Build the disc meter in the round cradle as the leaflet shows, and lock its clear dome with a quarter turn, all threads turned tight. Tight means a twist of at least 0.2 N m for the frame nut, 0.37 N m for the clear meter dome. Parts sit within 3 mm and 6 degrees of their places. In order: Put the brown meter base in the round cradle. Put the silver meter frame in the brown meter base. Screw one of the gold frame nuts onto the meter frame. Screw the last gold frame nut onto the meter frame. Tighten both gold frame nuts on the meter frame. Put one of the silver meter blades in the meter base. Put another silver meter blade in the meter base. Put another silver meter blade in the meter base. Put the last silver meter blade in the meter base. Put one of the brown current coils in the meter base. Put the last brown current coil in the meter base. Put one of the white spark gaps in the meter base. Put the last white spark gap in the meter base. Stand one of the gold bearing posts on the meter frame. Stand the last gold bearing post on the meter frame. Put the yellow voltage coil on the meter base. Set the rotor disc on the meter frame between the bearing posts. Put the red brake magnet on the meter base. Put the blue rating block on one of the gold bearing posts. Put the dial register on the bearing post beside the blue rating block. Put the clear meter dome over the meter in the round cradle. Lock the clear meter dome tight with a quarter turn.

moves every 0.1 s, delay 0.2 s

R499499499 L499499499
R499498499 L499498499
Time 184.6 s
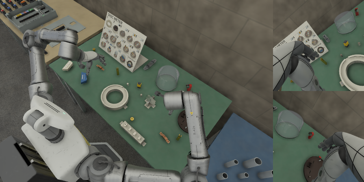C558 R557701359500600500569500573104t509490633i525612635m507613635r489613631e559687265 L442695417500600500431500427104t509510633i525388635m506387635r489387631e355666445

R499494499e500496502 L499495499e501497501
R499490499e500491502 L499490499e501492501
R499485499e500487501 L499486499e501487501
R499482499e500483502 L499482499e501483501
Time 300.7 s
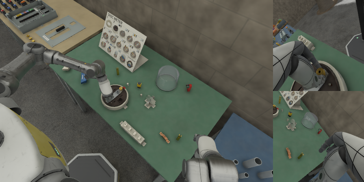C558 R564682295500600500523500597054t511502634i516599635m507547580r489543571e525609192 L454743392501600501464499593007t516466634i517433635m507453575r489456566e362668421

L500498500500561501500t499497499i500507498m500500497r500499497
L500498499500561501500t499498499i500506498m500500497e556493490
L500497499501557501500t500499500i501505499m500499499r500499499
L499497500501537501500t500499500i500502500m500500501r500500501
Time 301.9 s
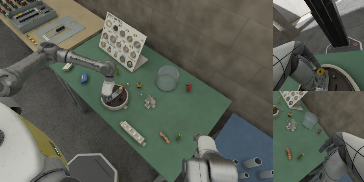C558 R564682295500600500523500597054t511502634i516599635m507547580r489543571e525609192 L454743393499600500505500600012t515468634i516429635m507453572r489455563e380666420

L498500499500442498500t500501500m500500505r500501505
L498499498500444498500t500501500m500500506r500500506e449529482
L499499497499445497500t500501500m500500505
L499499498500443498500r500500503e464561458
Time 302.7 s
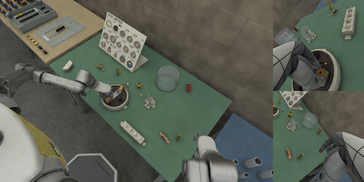C558 R564682295500600500523500597054t511502634i516599635m507547580r489543571e525609192 L454743392499600499400499493014t515470634i516428635m507453579r489457571e342691404

hold
hold
hold
hold
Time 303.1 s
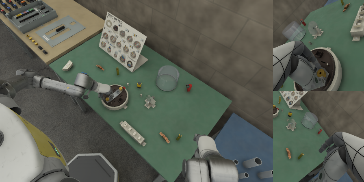C558 R564682295499600500523500597054t511502634i516599635m507547580r489543571e526609192 L454743392500600500401500484014t515470634i516428635m507453580r489457571e341697399

L498500498
hold
hold
hold
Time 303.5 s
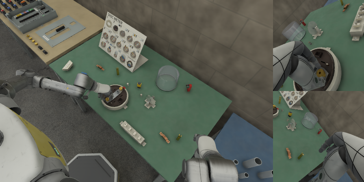C558 R564682295500600500523500597054t511502634i516599635m507547580r489543571e526609192 L454743392500600500401500484014t515470634i516428635m507453580r489457571e341697399

L499500500500504500500t500497500i500504500
L499500500500525500500i500503500
L498500500500548500500t500491498i501509498m500500498r500500498
L498499502500556500500t500501500i500501500m499500500r500500501e524432550
L499498503499555500500t500495499i501505499r500500499
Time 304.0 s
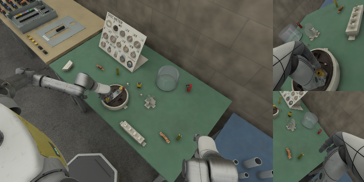C558 R564682295500600500523500597054t511502634i516599635m507547580r489543571e526609192 L454743391500600500400500499011t515469634i516430635m507453580r489457571e342693403

L500497502499555501500t501488497i502513496m500500497r500499498e545460526
L500496501499556500500t502480494i503520493r500500497
L499496499498559500500t501482494r500500497
L499497499499560501500t501483495m500500497r500500497
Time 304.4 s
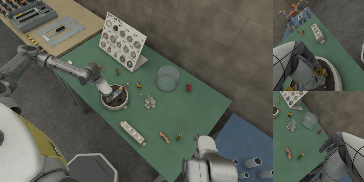C558 R564682295500600500523500597054t511502634i516599635m507547580r489543571e526609192 L454744392500600501431499573008t516467634i517432635m507453579r489456570e355669420

L500497499499561501500t501485495i503516494m500500497r500500497
L500497499500561501500t501486496i503515495m500500497r500500497
L500497499500561501500t501488496i502513496m500500497r500499497e558493491
L499497499501560501500t500489497i501511497
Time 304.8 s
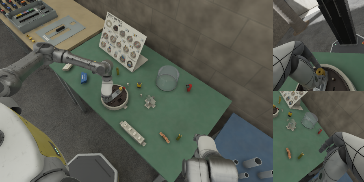C558 R564682295500600500523500597054t511502634i516599635m507547580r489543571e525609192 L454744392501600500512500599007t516466634i517433635m507453574r489456566e377667420

L499497500501543501500t500495499i500505499m500500499r500501500
L499497500501519501500t500499500i501500500m500500502r500501502
L499497500501487501500t500501500i501500500
L498498500500459501500
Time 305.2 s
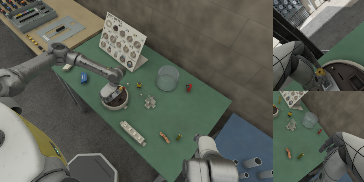C558 R565682295499600500523500597054t511502634i516599635m507547580r489543571e525609192 L454743392501600499579500561008t516467634i516433635m507453572r489456563e396665417

L498499500500444500500t500501499i500500499e461504509
L498499500500440499500t500501499i500499499
L498499500500439499500t500501500
L498499500499439499500e443503504
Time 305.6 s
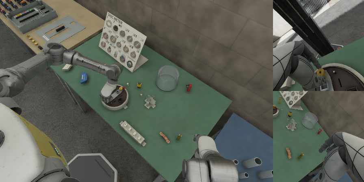C558 R564682295499600500523500597054t511502634i516599635m507547580r489543571e525609192 L454743392499600500544500590011t515468634i517431635m507453574r489456565e387666419

L498499500499440499500
L498500501500441499500r500500501
L499500499500443498500i499500500m500500501e447525484
L499499498500444497500r500500501e451545472
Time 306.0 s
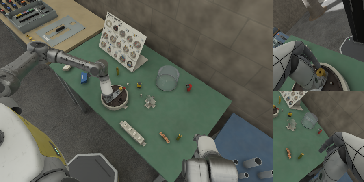C558 R564682295500600500523500597054t511502634i516599635m507547580r489543571e525609192 L454743392498600501458499591012t515469634i517430635m507453574r489456565e364667421

L498499498500443498500m500500502r500500501
L499499498500442498500t500501500i500499500m500500502r500500503e475566451
L500499499501451498500t500498501i499500501m499500506r500500505
L499500500502473498500t500500501i500499500
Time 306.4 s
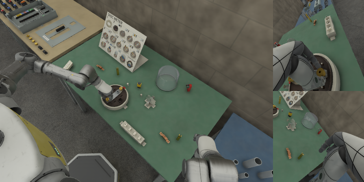C558 R564682295499600500523500597054t511502634i516599635m507547580r489543571e525609192 L454743392498600499404499529012t515470634i517430635m507453575r489456566e345682412

L499500500501503499500t501493499i501506499m500500502r500500501
L499501500501534500500t500498500i500502500m500500501r500500501
L499500501500552500500t500495499i500503500
L498498502499556500500t501488497i501509498m500500498r500500498e529434547
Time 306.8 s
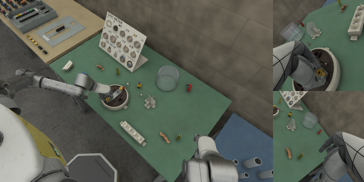C558 R564682295499600500523500597054t511502634i516599635m507547580r489543571e526609192 L454743392500600500400500491011t515468634i517430635m507453580r489456571e341696401

L499497503499555500500t502480493i503516494m500500496r500500497
L500497501499556500500t501484495i502516495r500500497
L500496499499557500500t501486496i502515496m500500497r500500497
L500496499499559500500t501485496i502517495m500500497r500500497
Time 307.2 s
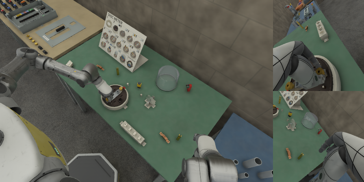C558 R564682296500600500523500597054t511502634i516599635m507547580r489543571e526610192 L454744392499600501423499564006t516465634i517431635m507453578r489456569e352671418

L500497499499560501500t501485495i502516495m500500497r500500497
L500497499499561501500t501487496i502512496m500500497r500499497
L500497499500561501500t501491497i501508497m500500497r500499497
L500497499500561501500t500494498i501506498m500500497r500499497
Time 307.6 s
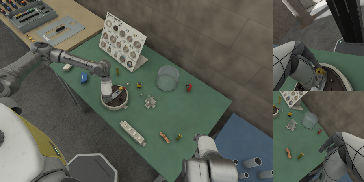C558 R564682295500600500523500597054t511502634i516599635m507547580r489543571e525609192 L454744392501600501498499600007t516465634i517432635m507453574r489456565e374667421

L499497499500555502500t500496499i500504499m500499497r500499498e546494489
L499497499501534502500t500493498i501507498
Lt501488497i502511497m500499499
Lt500490497i501510497m500499499r500499499
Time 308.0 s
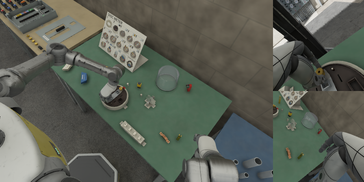C558 R565682295500600500523500597054t511502634i516599635m507547580r489543571e525609192 L454744392500600499575500566008t516466634i517431635m507453570r489455562e394665417

L498499500500500500500t500494499i500505499
Lt500496499i500504499m500500501r500500501
L499498499t500497499i501503499
L499497499t500499500i500501500m500500501r500500501
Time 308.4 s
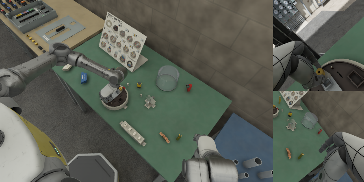C558 R564682295500600500523500597054t511502634i516599635m507547580r489543571e525609192 L454743392499600500582501558008t516466634i517431635m507452569r489454561e397665417

L499497499500495500500t500500499i500501500m500500499r500500499
L498498500500473499500t500500499i500500499
L498499500500451499500t500501500i500499500e467505508
L497500500500442500500i500499500
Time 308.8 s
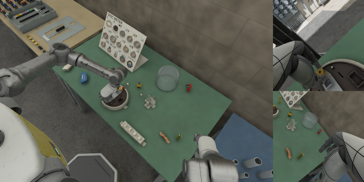C558 R564682295499600500523500597054t511502634i516599635m507547580r489543571e525609192 L454743392499600500580501560010t516467634i517430635m507452569r489454562e397665417

L497500500499440499500t500501500i500499500e449504508
L498499500499439499500
L499499500500439499500i500501500
L498500500500441499500t500502500i500501500m500500503r500501502
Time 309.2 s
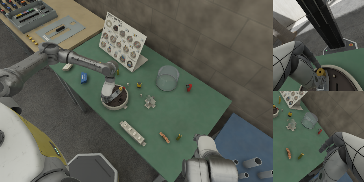C558 R564682295499600500523500597054t511502634i516599635m507547580r489543571e525609192 L454743392499600501514500599012t515468634i517429635m507452569r489454561e379666421

L498500500500442498500i500500501m500501506r500501505
L498499499500443498500m500500503r500501505e449531480
L499499498500445498500m500500502
L499500498500443498500t500501500i500500499m500500502r500501503e466563457
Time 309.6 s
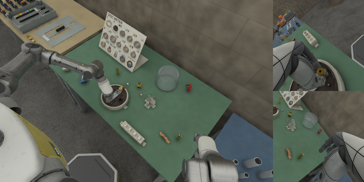C558 R564682295499600500523500597054t511502634i516599635m507547580r489543571e525609192 L454743393498600501432498574013t515469634i517429635m507452571r489455563e356668420

L499499498501443498500t500500501i500503499m500501508r500501505
L498499499502459498500i500501500
L499500500502484498500t500495499i500506499m499500504r500500502
L500502500501516499500t501488497i501513497m500499498r500500498
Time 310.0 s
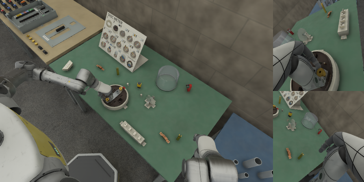C558 R564682295500600500523500597054t511502634i516599635m507547580r489543571e525609192 L454743392499600499400499500013t515470634i517429635m507453576r489456568e342692404

L499501500500544500500t502480494i503520494m500500496r500500497
L498499501500555500500t501480494i503520493r500500497e522434549
L498499503500555500500t502481494i503518494m500500497r500500497
L499499502499555500500t501483495i502516495m500500497r500500497e544456529
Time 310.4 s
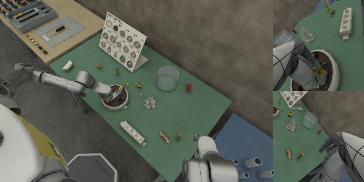C558 R564682295500600500523500597054t511502634i516599635m507547580r489543571e526610192 L454743391500600500401500516008t516467634i517434635m507453577r489456569e343687408

L499498502499557500500t501486496i502513496m500500497r500500497
L500498501499559500500t501490497i502511496m500500497r500499497
L501499501499560501500t500493498i501508497m500500497r500499497
L501498500499561501500t500496499i501506498m500500497
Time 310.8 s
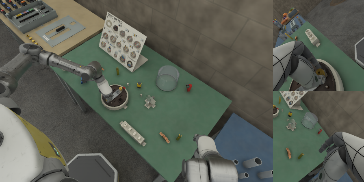C558 R564682295500600500523500597054t511502634i516599635m507547580r489543571e525610192 L453743392500600501444499583007t516466634i517433635m507453574r489456565e359668421

L500498499500561501500t500495499m500499497r500499498
L500498499500561501500t500491498i502512497
L501498499501561501500t501489497i502513496m500499498r500499499e554493489
L500498499501548501500t500494498i501506498m500500499
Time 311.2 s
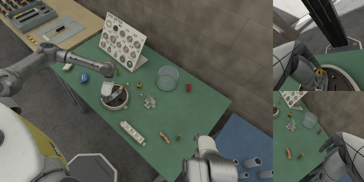C558 R564682295500600500523500597054t511502634i516599635m507547580r489543571e525609192 L454743392501600500529500596008t516466634i517432635m507453570r489455562e382667420

L500498499501524501500t500501500i500499500m500501501r500501501
L499498499500494501500r500501501
L498498500500464500500t500501500i500499500
L497499500500446500500t500501500i500499500e463504509
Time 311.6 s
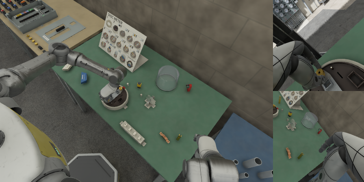C558 R565682295499600500523500597054t511502634i516599635m507547580r489543571e525609192 L454743392500600500581500558009t516467634i517432635m507452569r489455561e396665417

L497499500500441500500
L498499500500440499500t500501500
L499499500500439499500
L499499500499440499500e444502501
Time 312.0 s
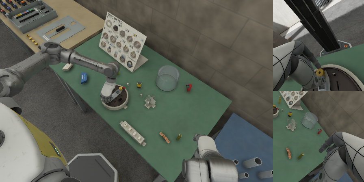C558 R564682295500600500523500597054t511502634i516599635m507547580r489543571e525609192 L454743392499600501527500596011t515468634i517430635m507453570r489455562e383666420

L498500500500441498500
L498500499500443498500e447519487
L498499498500445498500i500501499e451540475
L498499499500444498500
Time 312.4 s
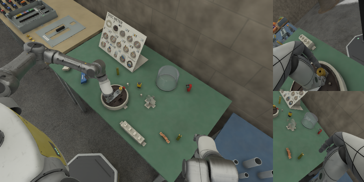C558 R564682295499600500523500597054t511502634i516599635m507547580r489543571e525609192 L454743392498600501442498581012t515469634i517429635m507453570r489455562e359667421

L499500499501442498500e472565453
L500499499501448498500
L499499499501469498500
L499499499502489499500
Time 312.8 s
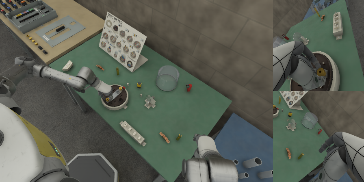C558 R564682295500600500523500597054t511502634i516599635m507547580r489543571e525609192 L454743392499600499401499512012t515469634i517429635m507453570r489455562e343688407

L499500500
hold
Lt500501500i500499501m500500505r500501504
Li499497501m499500511r500501509
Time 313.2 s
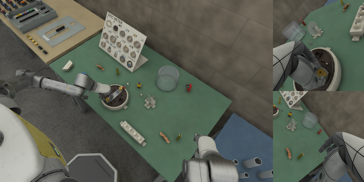C558 R564682295499600500523500597054t511502634i516599635m507547580r489543571e526610192 L454743392500600500401500484012t515469634i517429635m507453570r489455562e341697399

Lt500498501i499501501
L499501500500501500500t500499500i500501500
L499501500500518500500t501493498i501508498m500499500r500500501
L499500499500542500500t500499500i500503500m500499500r500500501
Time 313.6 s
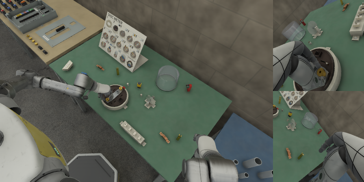C558 R564682295500600500523500597054t511502634i516599635m507547580r489543571e525609192 L454743392500600500401500484013t515469634i516427636m507453579r489456570e341698399

L499499501499555500500t500495499i500506499m500500499r500501500
L499498503499556500500t501487497i502512497m500500497r500500497e533438543
L499497503499555500500t502480493i503519493
L499497501499556500500t501484495i502516495m500500497r500500497
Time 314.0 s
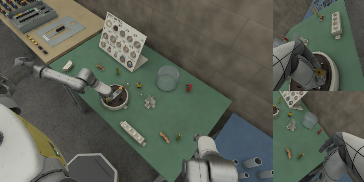C558 R564682295500600500523500597054t511502634i516599635m507547580r489543571e526609192 L454744391499600501406499534009t516467634i517431636m507453580r489457571e345680412

L499496500499558500500t500489497i501513496m500500497r500500497
L500496499498560501500t500491497i502512496m500500497r500500497
L500497499499561501500t500492498i502510497m500500497r500500497
L500497499500561501500t500493498i501508498m500500497r500499497
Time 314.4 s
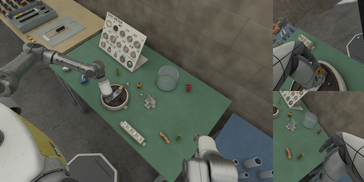C558 R564682295500600500523500597054t511502634i516599635m507547580r489543571e525609192 L454744392501600501462499592007t516465634i516432635m507452576r489457567e364667421

L500497499500561501500t500492498m500500497r500499497
L500497499500561501500t500492498i501507498m500500497r500499497e553492490
L499497499501549501500t500496499i501504499m500500499r500500499
L499496500501526501500t500499500i500501500m500500502r500501502
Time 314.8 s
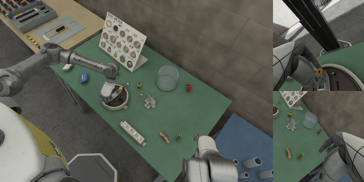C558 R564682295500600500523500597054t511502634i516599635m507547580r489543571e525609192 L454744392501600500549500587008t516466634i516432635m507452572r489456563e387667419

L499496500500497501500t500501500i500499500m500500502
L498498500500467501500
L498499500500447500500t500501500i500499500
L498499501500440500500t500501500e453505509
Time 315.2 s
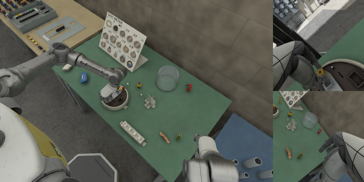C558 R565682295499600500523500597054t511502634i516599635m507547580r489543571e525609192 L454743392500600499578500562010t516467634i517431636m507452572r489456564e396664417

L498499501500440499500t500501500i500499500
L498499500500440499500
L498499500500440499500
L498500500500441499500
